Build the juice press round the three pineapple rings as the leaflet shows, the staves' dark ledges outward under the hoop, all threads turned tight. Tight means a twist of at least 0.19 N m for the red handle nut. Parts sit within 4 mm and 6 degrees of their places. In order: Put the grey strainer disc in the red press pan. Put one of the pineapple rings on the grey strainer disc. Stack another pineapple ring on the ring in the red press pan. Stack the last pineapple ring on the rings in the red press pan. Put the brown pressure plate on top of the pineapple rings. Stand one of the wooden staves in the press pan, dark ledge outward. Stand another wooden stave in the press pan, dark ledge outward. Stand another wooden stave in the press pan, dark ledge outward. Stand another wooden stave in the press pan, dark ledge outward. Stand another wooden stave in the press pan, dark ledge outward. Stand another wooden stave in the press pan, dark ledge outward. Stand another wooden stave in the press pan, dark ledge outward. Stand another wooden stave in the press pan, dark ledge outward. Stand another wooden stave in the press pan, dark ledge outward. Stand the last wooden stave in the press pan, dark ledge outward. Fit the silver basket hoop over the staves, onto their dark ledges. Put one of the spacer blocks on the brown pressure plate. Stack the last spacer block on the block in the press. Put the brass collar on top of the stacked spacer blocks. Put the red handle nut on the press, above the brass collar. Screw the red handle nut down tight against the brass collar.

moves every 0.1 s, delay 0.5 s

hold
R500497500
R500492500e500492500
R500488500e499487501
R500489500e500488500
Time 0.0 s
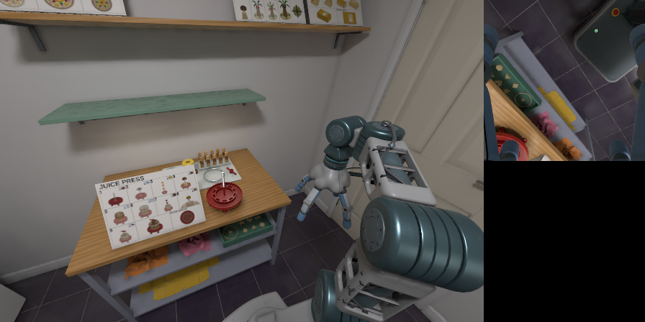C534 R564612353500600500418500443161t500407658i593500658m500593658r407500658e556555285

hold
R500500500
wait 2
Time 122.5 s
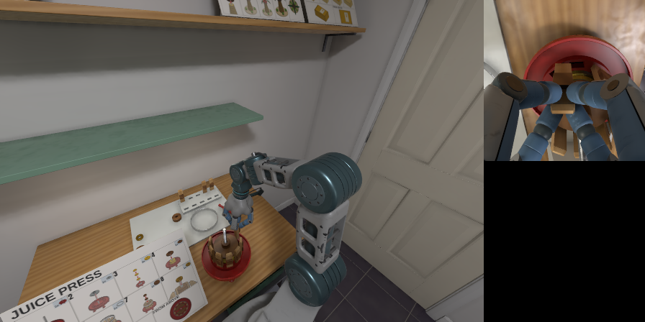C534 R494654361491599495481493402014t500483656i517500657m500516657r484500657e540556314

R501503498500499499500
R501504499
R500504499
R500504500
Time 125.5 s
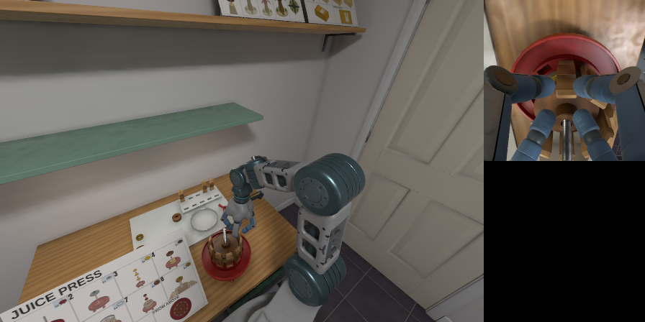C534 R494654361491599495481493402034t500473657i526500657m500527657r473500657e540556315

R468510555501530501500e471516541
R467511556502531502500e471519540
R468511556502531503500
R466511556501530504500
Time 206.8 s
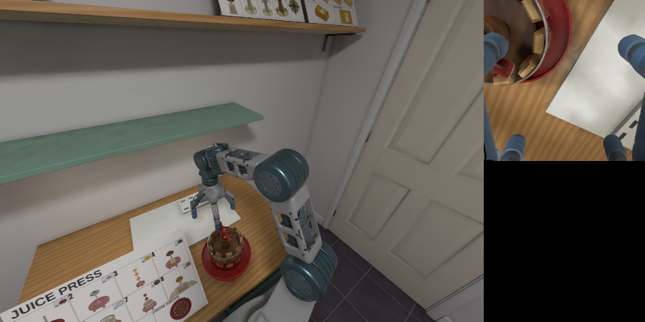C534 R471647376500600500466500594144t500418657i581500658m500580657r420500658e523562329

R512498516500498499500
R508491519
R502483505t500506500i495500500m500494500r505500500
R498479483t500513500i489500500m500488500r511500500
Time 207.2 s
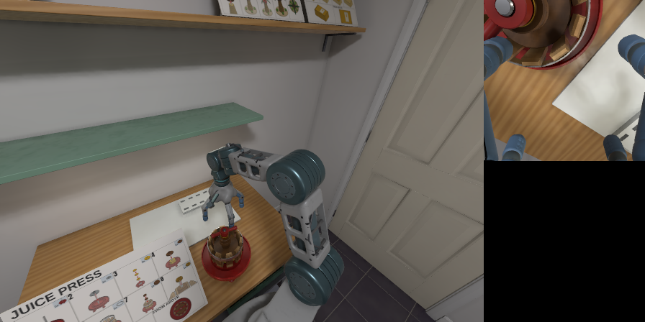C534 R481647371500600500452500588139t500422658i581500658m500580657r420500658e531559321

R496483467t500513500i489500500m500488500r511500500
R495490456t500512500i489500500m500488500r511500500
R495496453t500512500i489500500m500488500r511500500
R495498462t500512500i489500500m500488500r511500500
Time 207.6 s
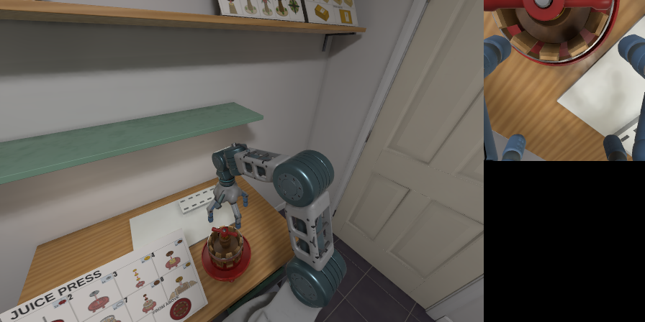C534 R485645374500600500449500586141t500420657i580500658m500580657r420500658e532559322

R497499474t500512500i489500500m500488500r511500500
R498500487t500512500i488500500m500488500r511500500
Rt500512500i488500500m500488500r512500500
Rt500512500i488500500m500488500r512500500
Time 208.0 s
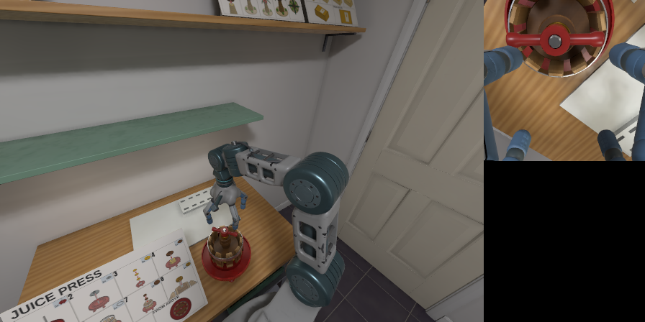C534 R484639359500600501449499586111t500437657i568500658m500566657r433500658e538556312

Rt500511500i488500500m500488500r513500500
Rt500505500i487500500m500488500r513500500
Rt500504500i494500500m500495500r506500500
Ri494500500m500496500r506500500
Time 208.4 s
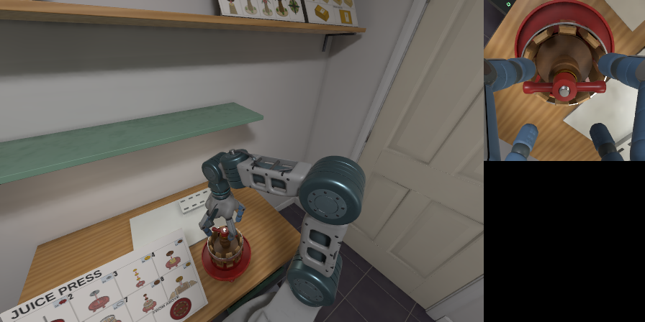C534 R483638350500600501449499586080t500452657i554500658m500552658r446500658e540556310

R500501500t500504499i495500498m500495498r506500498
R500507500t500501500i497500500m500498500r503500500
R500514500500498500500t500499500
R500517500
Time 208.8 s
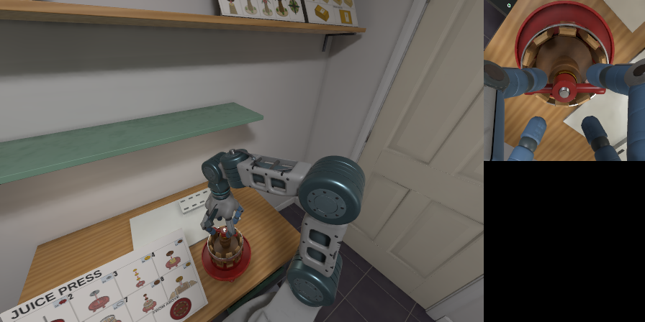C534 R483638350500600500449500586055t500464657i539500658m500537658r462500658e540556310

R500516499
R500510500500500501500
hold
hold
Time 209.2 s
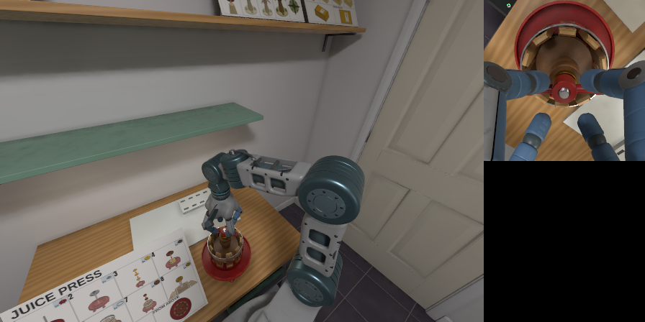C534 R482640350500600500449500586049t500467657i535500657m500534657r466500657e539556311

Rt500504500i494500500m500495500r506500500
Rt500512500i487500500m500488500r513500500
Ri487500500m500488500r513500500
Rt500512500i487500499m500487500r513500499
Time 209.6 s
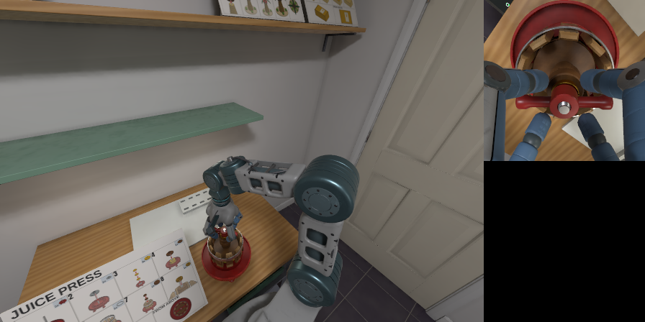C534 R482646350500600500448500585051t500465657i535500658m500535658r466500658e538556311

Rt500505500i494500499m500494500r507500499
Rt500502499i495500498m500496498r506500497
Rt500510495i483500492m500485492r518500491
Rt500517491i473500485m500474485r528500484
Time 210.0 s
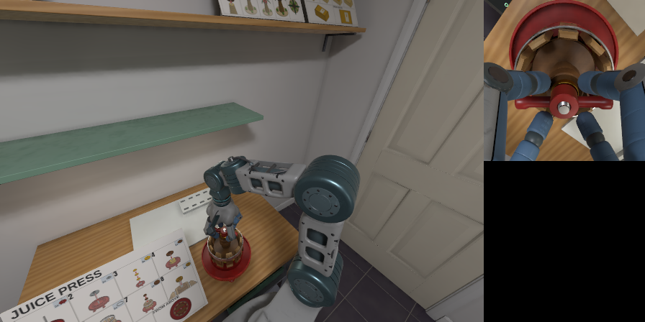C534 R482646350500600500448500585036t500473657i527500658m500528658r474500658e538556311

R500500499500502500500t500520489i469500481m500471482r532500481
R500500500500514500500r531500481
R500500500500528500500e498502497
R500499500500535500500t500518490m500472483
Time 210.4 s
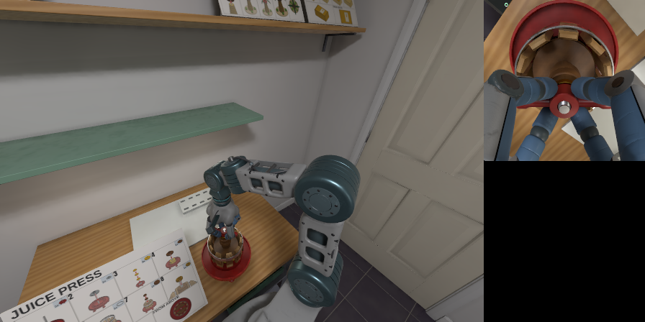C534 R483646350500600500448500585026t500477658i522500658m500522658r478500658e538556311

R500499499500536500500
R500499500499536500500
R500499500500536501500
R500499500500536500500
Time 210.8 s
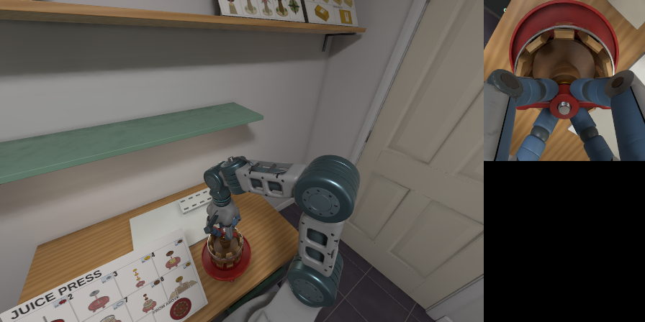C534 R483646350500600500467500594024t500478657i521500658m500521657r479500658e538557311

R499499500500536500500
R499499500500536500500
R500499500500535501500
R500499500500523500500
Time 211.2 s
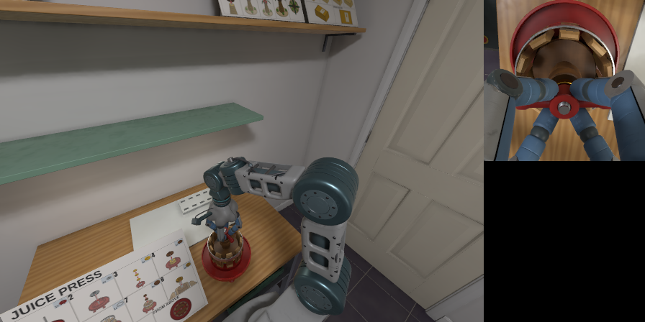C534 R483646350500600500520500598024t500478657i521500658m500521657r479500658e538557310

R500499500500510500500
hold
hold
hold
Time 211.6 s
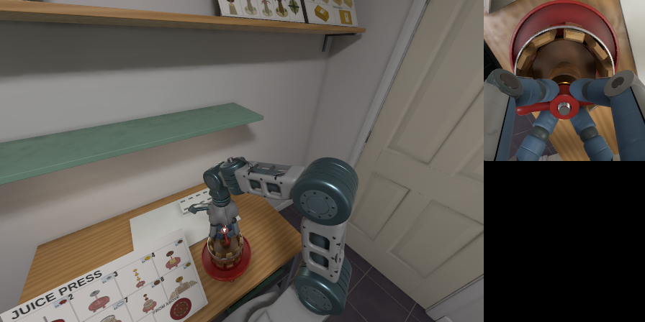C534 R483647350500600500567500575023t500479656i521500657m500521657r479500658e538557310

hold
hold
hold
hold
Rt500510496i483500492m500484492r518500491
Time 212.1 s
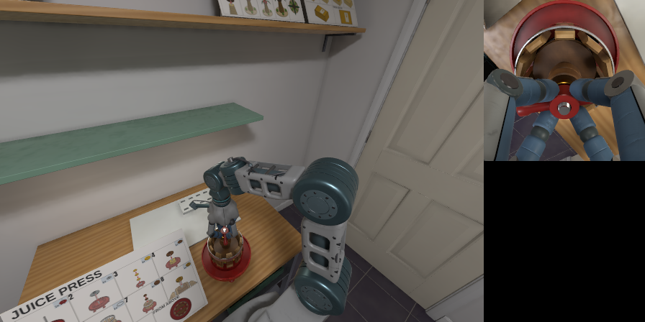C534 R483646350500600500571500571023t500479656i521500657m500521657r479500658e538557310

Rt500501499i498500499m500498499r502500499
R500499500t500498500i502500500m500502500r498500500
Rt500496500i504500500m500504500r496500500
Rt500491500i510500499m500509499r489500499
Rt500488501i513500500m500512500r486500499
Rt500492501i513500499m500509500r488500499
Ri505500500r496500500
R500496500i499500500r501500500
R500489500i498500500
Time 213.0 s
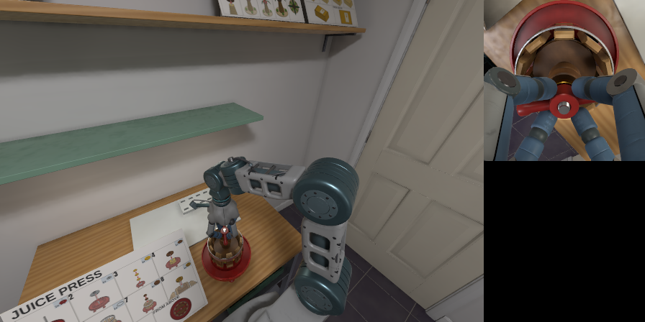C534 R483646350500600500572500569033t500474656i526500658m500526657r473500658e538557310

R498483501
R495481503
R487483507
R476488513
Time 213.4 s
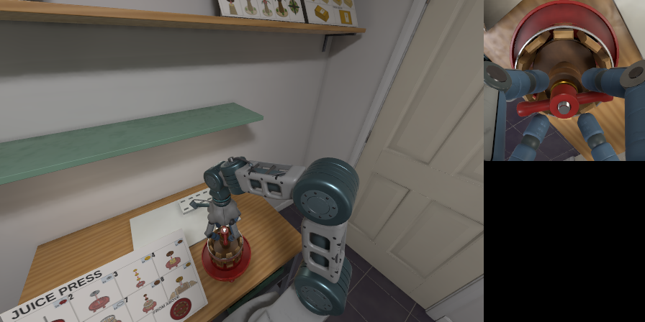C534 R483646350500600500573500569050t500466657i536500657m500534657r464500657e538557310

R466494519
R460498523e465511525
R458500524
R458501524
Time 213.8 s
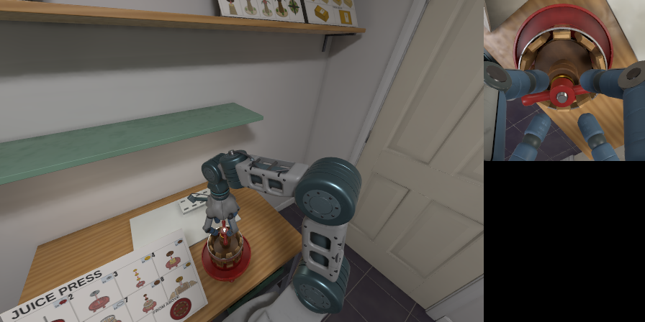C534 R481639351500600500573500568050t500466657i535500657m500535657r465500657e539557310

R458501524
R461501523
R468500519
R476500514
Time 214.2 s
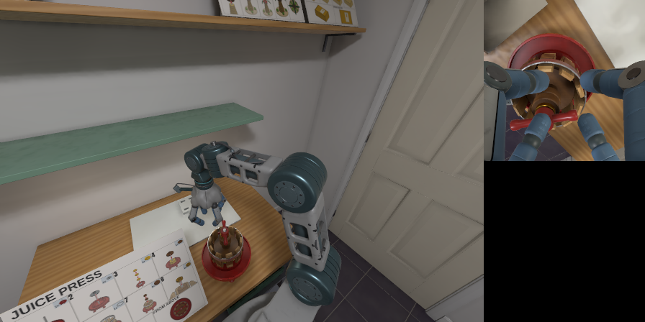C534 R464636360500600499573500568050t500466657i535500657m500535657r465500657e523561322

R485500508
hold
R499500501
hold
